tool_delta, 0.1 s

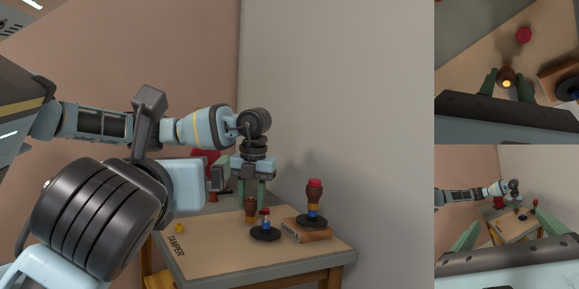R -47 137 474, 18 9 98, 98 -10 -17, 110. L 95 365 931, 1 100 0, 93 -1 -38, 37. Base. Camera 416, 1 22 97, 100 -2 0

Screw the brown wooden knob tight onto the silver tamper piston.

R500500500 L493508474500500487490
